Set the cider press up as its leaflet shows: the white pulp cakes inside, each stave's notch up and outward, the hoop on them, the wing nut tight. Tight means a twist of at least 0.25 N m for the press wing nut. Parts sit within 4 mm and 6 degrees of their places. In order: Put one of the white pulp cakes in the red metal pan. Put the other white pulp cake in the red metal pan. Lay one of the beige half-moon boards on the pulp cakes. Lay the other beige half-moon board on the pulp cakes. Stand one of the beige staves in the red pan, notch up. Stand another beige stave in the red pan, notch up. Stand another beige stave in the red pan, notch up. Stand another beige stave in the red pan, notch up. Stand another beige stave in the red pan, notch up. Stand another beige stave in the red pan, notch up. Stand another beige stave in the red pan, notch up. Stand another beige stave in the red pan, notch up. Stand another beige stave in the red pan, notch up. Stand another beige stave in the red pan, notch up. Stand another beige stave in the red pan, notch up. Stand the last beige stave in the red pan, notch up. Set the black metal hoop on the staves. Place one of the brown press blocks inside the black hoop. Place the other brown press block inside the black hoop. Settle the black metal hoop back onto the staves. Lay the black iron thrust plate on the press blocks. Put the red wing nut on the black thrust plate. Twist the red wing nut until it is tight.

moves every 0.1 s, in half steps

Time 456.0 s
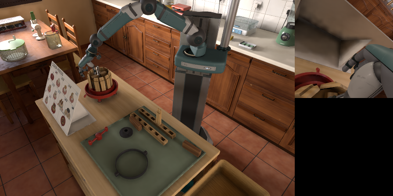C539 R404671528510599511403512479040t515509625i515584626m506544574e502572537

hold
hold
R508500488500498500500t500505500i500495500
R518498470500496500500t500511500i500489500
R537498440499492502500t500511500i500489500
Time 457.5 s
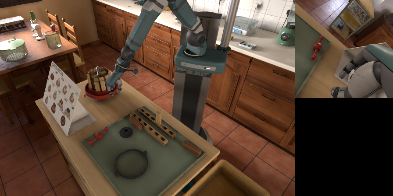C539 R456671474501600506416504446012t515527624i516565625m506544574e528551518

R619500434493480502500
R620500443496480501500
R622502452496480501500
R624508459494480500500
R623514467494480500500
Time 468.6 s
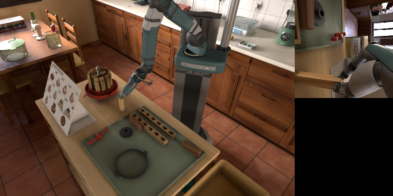C539 R459691492442578524457496410000t515536625i516556626m507543572e516562515

Rt501505498m500500497
Rm500500497
R500498500
R500488500m500500497
R501476498
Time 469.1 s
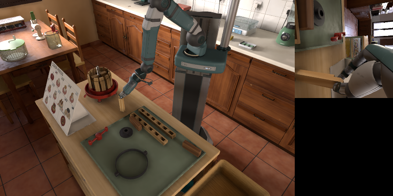C539 R459690492442578524457496410000t515536624i516556626m507543568e517562515

R503460490500498500500
R506450475500494500500
R513448443500488500500
R520452414500482500500
R529458392500476500500
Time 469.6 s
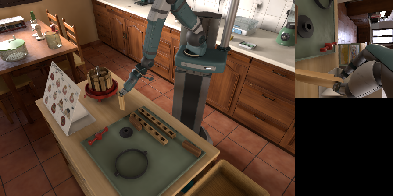C539 R461677480440578519465496406000t515536624i516556626m507543566e527553515

R541462381500474500500
R551462376500472500500
R558462375500472500500
R568464377498472499500
R575464379498472499500
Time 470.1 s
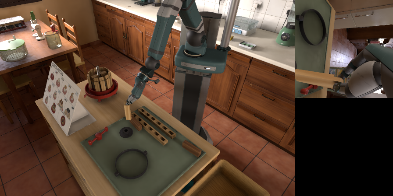C539 R474667447437578503490496401000t515536624i516556626m507543566e539549508

R579464386500472500500
R578466397500474500500
R564474421498482499500
R546484447499488497500
R525492472
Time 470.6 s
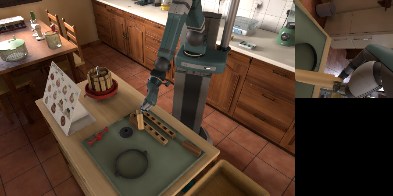C539 R491659424438578491510496401000t515536624i516556626m507543566e548548503

hold
hold
hold
hold
hold
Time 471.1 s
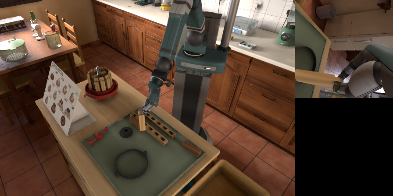C539 R492659422438578490511496401000t515536624i516556626m507543566e548548503

B498500496
B491500483
B482501465
B474501449
R499498504 B468502441
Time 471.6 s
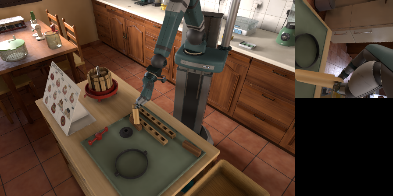C539 R483659438438578496501496400000t515536624i516556626m507543566e546548513

R500498502 B467502437
B469502441
R500500500 B474501451
B481501465
R500502498 B490500482
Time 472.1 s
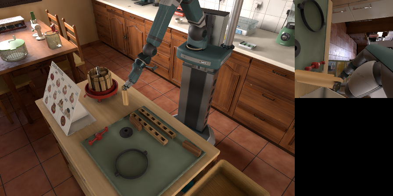C539 R468659473438578508481495402000t515536624i516556626m507543566e545548534

R500502496
hold
hold
hold
hold
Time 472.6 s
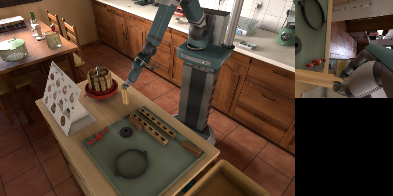C539 R468659474438578509481496402000t515536624i516556626m507543566e545548534

hold
R484490506500502500500t502507498i501493497m500501500
R466476516500506500500t502509498i501491497m500501498
R442460530500510500500
R420448544502514502500t501509497m500501497
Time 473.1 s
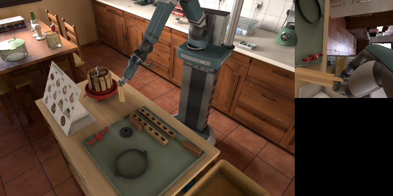C539 R461654477439578512476496403000t516536624i516556625m507545565e544547537

R406446554502518502500
R400452562502518502500
R398468570502520502500
R398484578502520502500
R400494584502520502500
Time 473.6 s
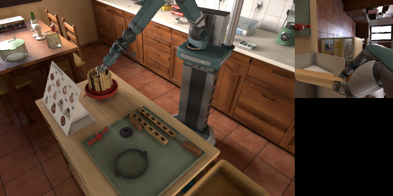C539 R434644495441577523460497408000t516536624i516556626m507545563e537549543

R404500590502520502500
R408508592502518504500
R416516592502518504500
R432524580502514502500
R450530562502510502500
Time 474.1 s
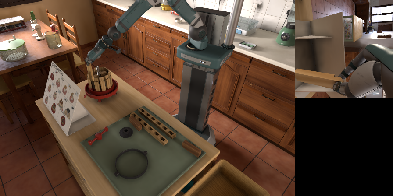C539 R411646518445576534445498416000t516536624i516556626m507545563e525557548

R470528538500506502500
R486518520500504502500
R496508508
hold
R500500502
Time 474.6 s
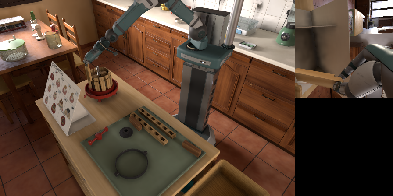C539 R407651524445575536443497418000t516536624i516556626m507545563e521560549

hold
R500502500
R500510500502498500500
R500520498504498498500
R500532500504498498500
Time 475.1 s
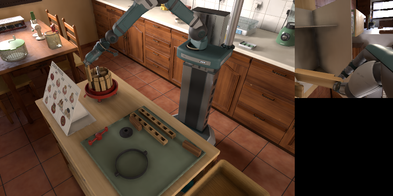C539 R407653524445575536443499418000t516536624i516556626m507545563e520562549

R502542500504498500500
R502548502
R502550502
R502544504
R504538504
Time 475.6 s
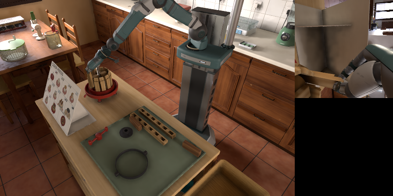C539 R407665524445575537444500417000t516536624i516556626m507545563e515567548

R504528502
R502518502
R502508500
hold
R500500500
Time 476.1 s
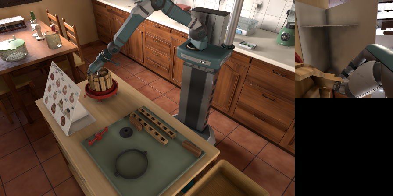C539 R408670525445575537444500417000t516536624i516556626m507545563e514569547

hold
R500502500
R500508500
R500514502
R500510502
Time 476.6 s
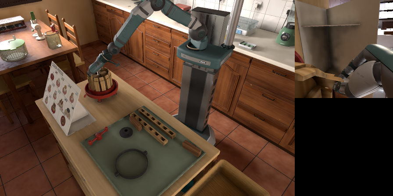C539 R408672525445575537444500417000t516536624i516556626m507545563e513570547

hold
Rt500508498i502490497
hold
R500500500
R500504500t500507498i501492497
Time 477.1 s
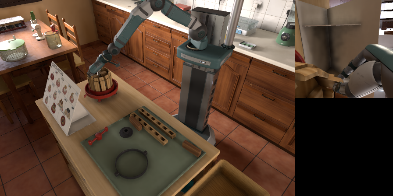C539 R408672525445575537444500417000t515536624i517555626m507545563e513570547

R500508500t500506498i500493497
R500510502i500494497
R500510502i501494498m500499501
R500510502i501495498
R500510502t501505499m500499502
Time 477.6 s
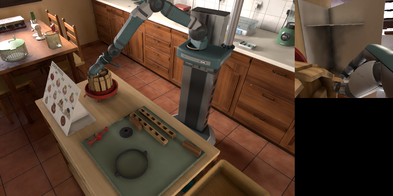C539 R408674525445575537444500417000t515536624i516556625m507545564e512572547

R500510500
R500510500
R500510500
R500510500
R500510500m500500501
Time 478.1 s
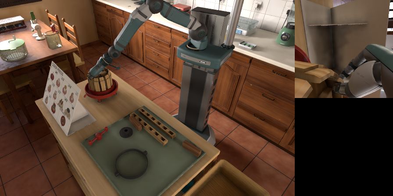C539 R408677525445575538444500417000t515536624i516556625m507544565e511573547

R500508500
hold
R500502500
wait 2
R500502500500500498500t500504499i500496499
Rt500501500i500499500
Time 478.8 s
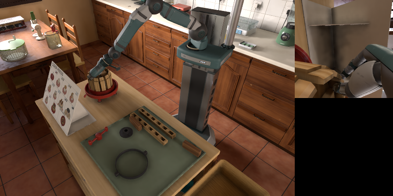C539 R408679525445575538444501417000t515536624i516556625m507544566e510574547

Rt500499500i500501500
Rt500497500i500503500
Rt501495500i500504500
hold
hold
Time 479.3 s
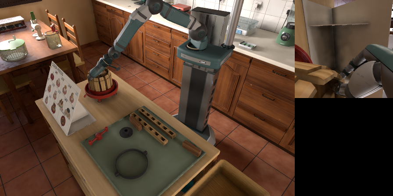C539 R407679525446575538444501417003t515534624i516560626m507544566e510574547

Rt500495501
R500496502t500494501
R500482502
R500468500t500497500
R502460500t500501500i500501500m500500502
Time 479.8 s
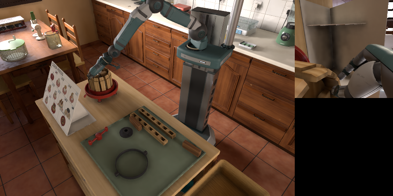C539 R407675525445575538444501417009t515529625i516561626m507544566e512572547

R500462500m500501504
R500478500t500502500
R500492500i499501500m499501503
hold
Rm500500502
R500498500
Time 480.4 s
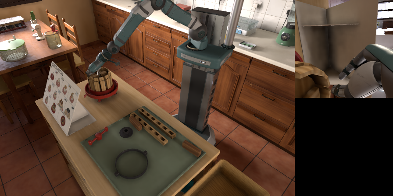C539 R408670525446575538444501417008t516531625i515562626m506545571e514569548

R500482500
R500462500m500499501
R500454500
R500458502m500499501
R500472500m500500501
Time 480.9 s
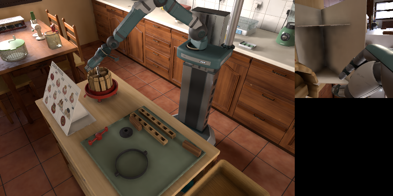C539 R408661525445575538444501417007t516531625i515562626m507544573e517565548

Rm500500501
hold
hold
Rt500499500i500502500m500499501
Rt499490502i500513502m499500512
Rt499475502i500525502m498509532
